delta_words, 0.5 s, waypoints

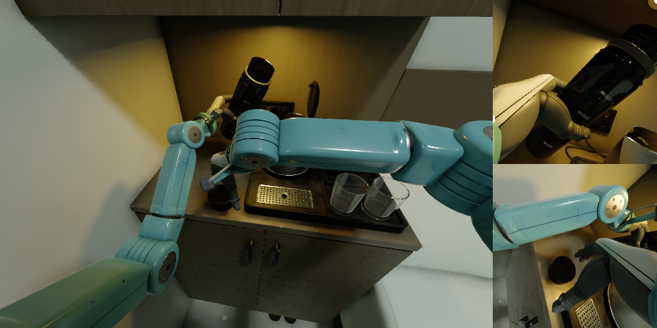R -51 340 318, -1 100 0, -49 0 87, 96, tips 15 -11 123, 21 104 125, 4 104 126. L -7 243 563, 85 32 42, 30 37 -88, 70, tips 10 -5 124, 21 -90 126, 4 -91 125. Camera 430, 0 63 77, 100 0 0

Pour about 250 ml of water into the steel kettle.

R right 52 up 4 near 96 tipnear 2 cw 2 tipleft 2i500500500m500500500 L right 7 down 12 away 24 tipaway 12 ccw 11 tipleft 12 close 15t507458492i500523500m500514498
